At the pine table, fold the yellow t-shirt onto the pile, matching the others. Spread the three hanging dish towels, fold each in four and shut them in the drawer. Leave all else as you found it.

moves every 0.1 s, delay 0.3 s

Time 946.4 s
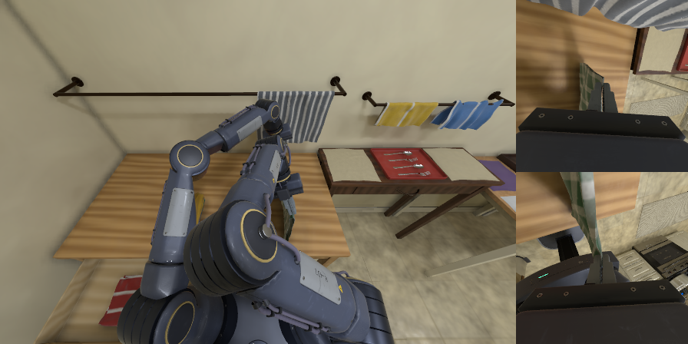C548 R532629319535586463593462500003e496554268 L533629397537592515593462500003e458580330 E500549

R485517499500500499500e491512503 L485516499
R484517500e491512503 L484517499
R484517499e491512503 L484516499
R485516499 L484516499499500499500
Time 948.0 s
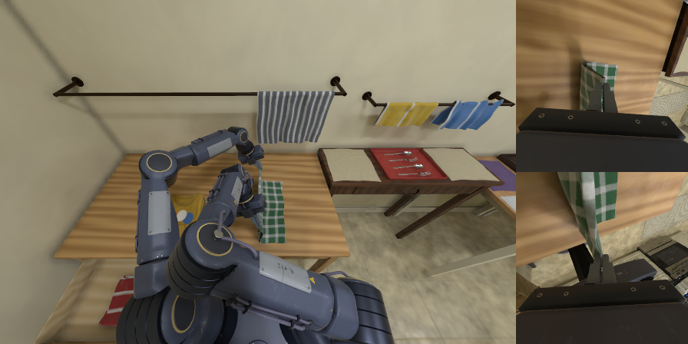C548 R505658319538585463591459500003e481575270 L505659397541591510591459500003e433591331 E500549

R485518499500500499500 L485517499
R485517499 L486517499
R485517499 L486517499
R485517499501500500500 L485516499499500499500
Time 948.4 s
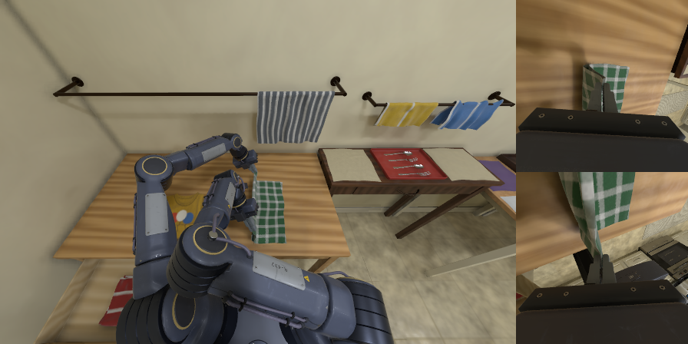C548 R498666319538584462591459500003e479580271 L499666397542590510591458500003e428595331 E500549

R485517499 L484516499
R484516500500500499500 L483516499
R484515500 L484515499500500499500
R484514499e496517504 L484514499
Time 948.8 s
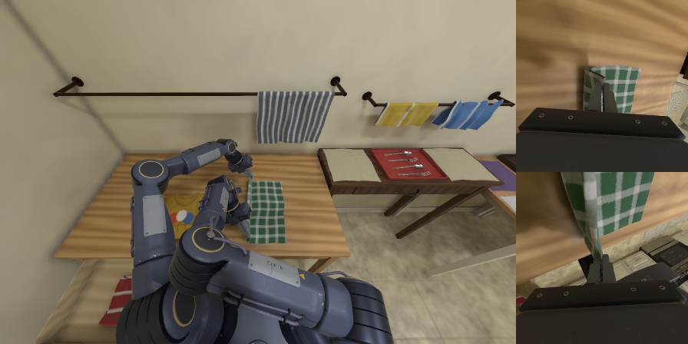C548 R492673319540584463590457500003e477586273 L492673397542590509590457500003e424599330 E500549

R483514498501500499500 L483513499500500499500
R483513499 L482512499
R482512499500501499500 L482512499500500499500
R482512500500501499500 L482512499500500498500
